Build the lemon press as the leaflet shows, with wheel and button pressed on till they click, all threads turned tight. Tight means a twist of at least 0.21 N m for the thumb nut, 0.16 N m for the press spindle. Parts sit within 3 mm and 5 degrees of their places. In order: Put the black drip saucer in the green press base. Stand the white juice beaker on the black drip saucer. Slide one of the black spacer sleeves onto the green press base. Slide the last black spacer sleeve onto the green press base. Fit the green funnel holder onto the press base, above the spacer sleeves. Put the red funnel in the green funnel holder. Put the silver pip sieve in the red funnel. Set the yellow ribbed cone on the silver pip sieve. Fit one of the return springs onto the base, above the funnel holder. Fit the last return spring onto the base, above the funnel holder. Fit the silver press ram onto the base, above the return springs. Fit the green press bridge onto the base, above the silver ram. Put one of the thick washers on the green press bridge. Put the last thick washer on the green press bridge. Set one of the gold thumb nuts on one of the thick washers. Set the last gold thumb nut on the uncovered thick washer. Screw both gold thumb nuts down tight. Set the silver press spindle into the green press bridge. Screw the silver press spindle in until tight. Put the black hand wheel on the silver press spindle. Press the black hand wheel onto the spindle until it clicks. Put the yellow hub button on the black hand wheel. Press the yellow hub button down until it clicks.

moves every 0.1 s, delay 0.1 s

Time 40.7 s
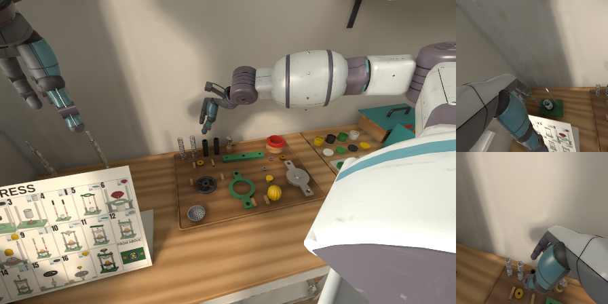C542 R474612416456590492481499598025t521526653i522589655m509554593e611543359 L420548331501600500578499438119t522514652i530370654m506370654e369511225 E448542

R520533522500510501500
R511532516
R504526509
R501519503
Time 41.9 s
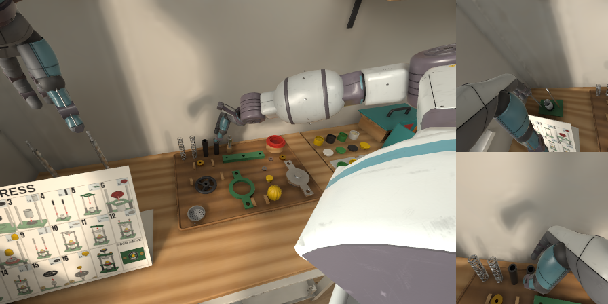C542 R484632427454589499497499600025t521526653i522589655m509554593e610544360 L420548331501600500578499438119t522514652i530370654m506370654e369511225 E448542

R499513500t500502500i500498500
R500511500500501501500t500506500i500495500
R501508500t500509500i501492500
R501504499t500510500i501490500
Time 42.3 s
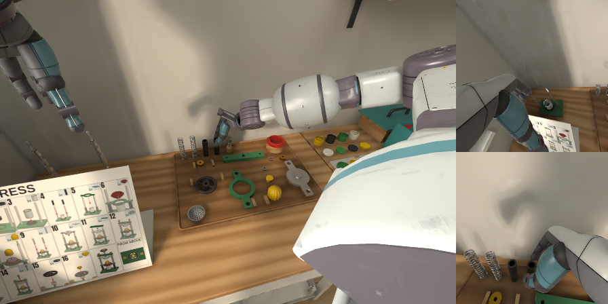C542 R484638427453588499497499600020t522530653i522586655m509554593e609546361 L420548331501600500578499438119t522514652i530370654m506370654e369511225 E448542

R500502499t500510500i501489500
Rt500501500i500498500
Rt500506498i501493498m500500498
Rt501513496i502486495m500499496
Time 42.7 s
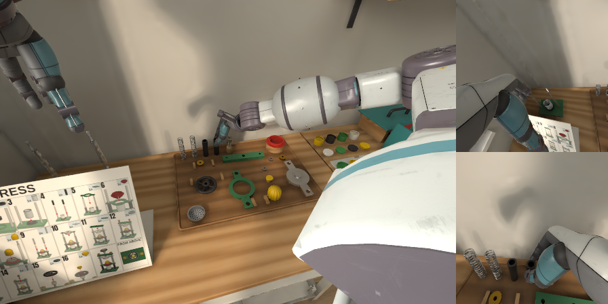C542 R484638427453588499497499600009t521537653i523578655m509554593e608546361 L420548331500600500578499438119t522514652i530370654m506370654e369511225 E448542

Rt502517495i503483494
Rm500500496
Rt503517495i503484495m500500496
Rm500500496
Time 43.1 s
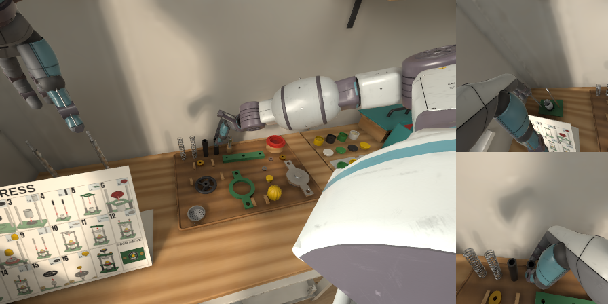C542 R484638426453588499497499600006t521539652i524576654m509554587e608546361 L420548331501600500578499438119t522514652i530370654m506370654e369511225 E448542

Rm500500496
R500498500
R500492500m500500496
R500484500
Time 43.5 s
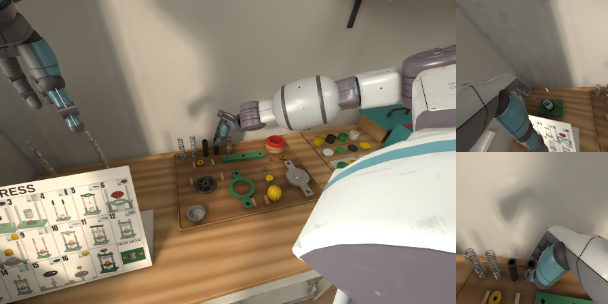C542 R484638426453588499497499600006t521539652i525576654m509554583e609546361 L420548331501600500578499438119t522514652i530370654m506370654e369511224 E448542

R500475498500499500500
R500468495500497500500m500501498
R497461484500494500500
R493456474500492500500
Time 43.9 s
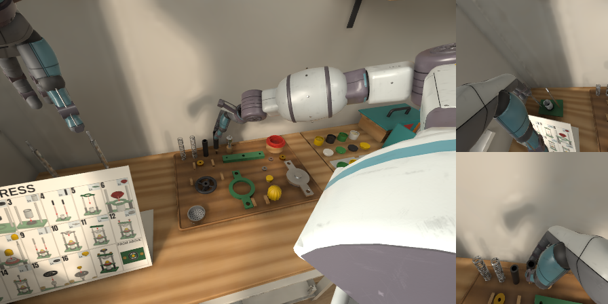C542 R484626424453588498494499600006t521539652i525576654m509555579e612543359 L420548331501600500578499438119t522514652i530370654m506370654e369511224 E448542

R486454468500489500500
R478454467500486500500
R469456469499484500500
R462458473499483500500
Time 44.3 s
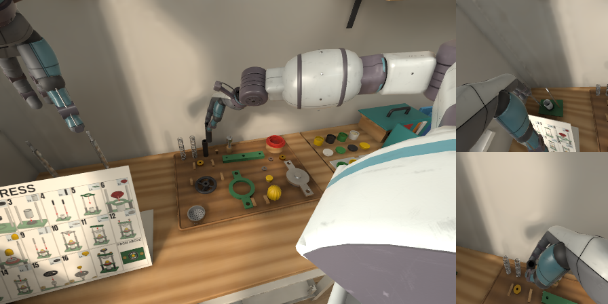C542 R476606411454588491477499597006t521539652i525576654m509555579e616540355 L420548331501600500578499438119t522514652i530370654m506370654e369511225 E448542

R455460476499482500500
R451462479499482500500
R449465481499481500500
R447468483499480500500
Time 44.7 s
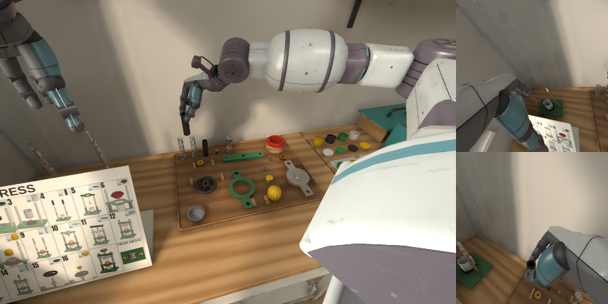C542 R457589400459589478452500588006t521539652i525576654m509555579e607543362 L420548331500600500578499438119t522514652i530370654m506370654e369511225 E448542

R445469484499480500500e450507527
R444471484499480500500t504516496m500501500e448503525
R443472484500479501500
R443475483500479500500
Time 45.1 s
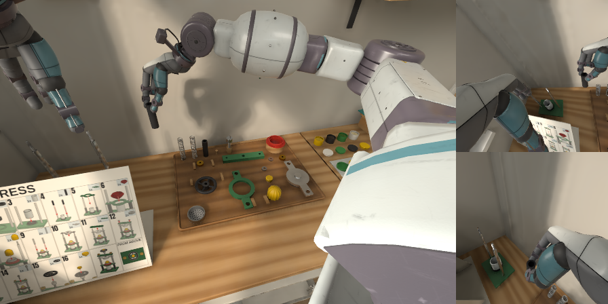C542 R434577392469589466428501569006t522540653i524576654m509555579e586546373 L420549331500600500578500438119t522514652i530370654m506370654e369511225 E448542

R442476483500480500500
R442477483500481501500e432500514
R442479482500481501500e431498510
R441480480500482501500e427497506
